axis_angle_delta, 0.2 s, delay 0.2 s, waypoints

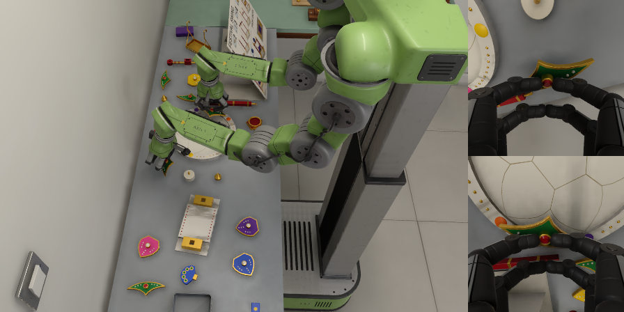R 401 -288 40, -3 -9 -100, 99 -10 -2, 10, tips 18 -13 130, 18 12 130, -18 6 128, -18 -6 128. L 559 -29 65, 22 -9 -97, 39 92 1, 10, tips 18 14 130, 18 -12 130, -18 -6 128, -18 6 128. Base. Camera 286 797 1269, 2 -58 -82, -100 -3 0

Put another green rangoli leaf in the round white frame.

right position: 0.0 0.1 0.1; rotation: -0.58 -0.32 0.75 0.1; gripper: 0.0; thumb: 0.0 0.4 -0.2; index: 0.0 -0.7 -0.4; middle: 0.0 -0.4 -0.2; ring: 0.0 0.4 -0.2
left position: -1.0 -2.7 0.3; rotation: 0.00 0.04 1.00 7.7; gripper: 0.0; thumb: 0.0 -0.5 -0.3; index: 0.0 0.9 -0.4; middle: 0.0 0.3 -0.1; ring: 0.0 -0.3 -0.1
base: 0.0 0.0 0.0
